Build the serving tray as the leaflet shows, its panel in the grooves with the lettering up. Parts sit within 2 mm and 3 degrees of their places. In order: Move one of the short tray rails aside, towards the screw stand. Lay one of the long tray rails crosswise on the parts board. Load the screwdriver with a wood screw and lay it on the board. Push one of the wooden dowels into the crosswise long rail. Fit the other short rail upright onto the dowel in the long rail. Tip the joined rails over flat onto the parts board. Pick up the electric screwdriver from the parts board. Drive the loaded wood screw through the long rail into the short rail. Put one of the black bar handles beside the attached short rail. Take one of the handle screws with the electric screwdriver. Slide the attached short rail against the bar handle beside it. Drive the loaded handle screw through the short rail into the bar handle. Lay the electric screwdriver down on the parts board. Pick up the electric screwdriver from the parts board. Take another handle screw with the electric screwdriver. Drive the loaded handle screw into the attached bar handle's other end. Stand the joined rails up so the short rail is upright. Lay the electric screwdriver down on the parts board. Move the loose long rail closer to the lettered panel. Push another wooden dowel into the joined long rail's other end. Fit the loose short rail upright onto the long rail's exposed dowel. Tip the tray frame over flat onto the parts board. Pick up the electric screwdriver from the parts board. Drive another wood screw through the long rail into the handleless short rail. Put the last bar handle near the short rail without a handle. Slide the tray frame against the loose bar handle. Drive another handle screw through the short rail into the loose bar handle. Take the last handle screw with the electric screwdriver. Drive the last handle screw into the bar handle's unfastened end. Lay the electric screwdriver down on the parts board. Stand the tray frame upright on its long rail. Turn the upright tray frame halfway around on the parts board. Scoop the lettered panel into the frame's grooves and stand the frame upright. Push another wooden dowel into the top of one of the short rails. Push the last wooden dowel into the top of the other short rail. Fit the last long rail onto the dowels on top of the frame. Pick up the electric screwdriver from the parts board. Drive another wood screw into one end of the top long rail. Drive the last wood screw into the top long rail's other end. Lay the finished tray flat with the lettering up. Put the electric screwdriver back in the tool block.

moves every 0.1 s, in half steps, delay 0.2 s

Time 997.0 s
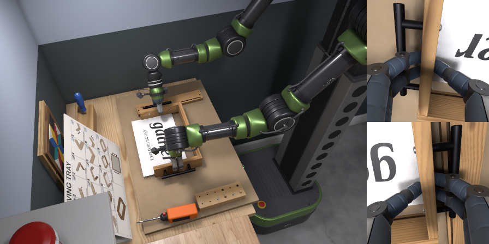C550 R460756487499600508474492596009t500486645i512512646m488512646e538689522 L480756414503600491474510596009t500513644i512487646m488487646e566687419

R476498494 L476498494
R483498495 L482498496
R485498495 L483498495
R486498496 L486498496
R488498496 L488498496
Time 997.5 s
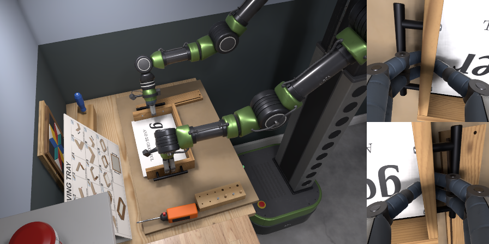C550 R453756486498600508474492596009t500486645i512512646m488512646e532684521 L473756412503600491474510596009t500513644i512487646m488487646e560681418

hold
hold
hold
hold
R504494501499500504500 L503494501498500505500
